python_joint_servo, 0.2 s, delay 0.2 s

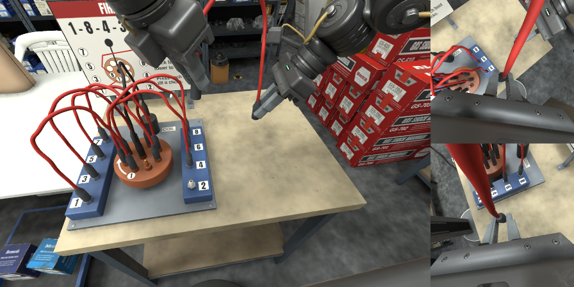R joints 125 51 -105 121 -52 27 96, 471 -183 230, 11 54 -83, 98 -21 -1, 18. L joints 137 12 -88 110 -64 25 151, 421 -36 351, 27 -37 -89, -80 -60 1, 17. Torso joints 668. Base. Head -10 48. Camera 128 -14 513, 66 -12 -74, -18 -98 0
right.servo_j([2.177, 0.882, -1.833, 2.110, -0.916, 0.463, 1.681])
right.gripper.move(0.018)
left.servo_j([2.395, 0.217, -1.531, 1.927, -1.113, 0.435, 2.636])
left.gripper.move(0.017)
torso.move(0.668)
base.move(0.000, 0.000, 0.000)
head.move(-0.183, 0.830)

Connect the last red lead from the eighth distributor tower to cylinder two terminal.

right.servo_j([2.185, 0.686, -1.747, 2.296, -0.818, 0.291, 2.054])
right.gripper.move(0.001)
left.servo_j([2.401, 0.334, -1.529, 2.040, -1.140, 0.412, 2.684])
left.gripper.move(0.000)
torso.move(0.667)
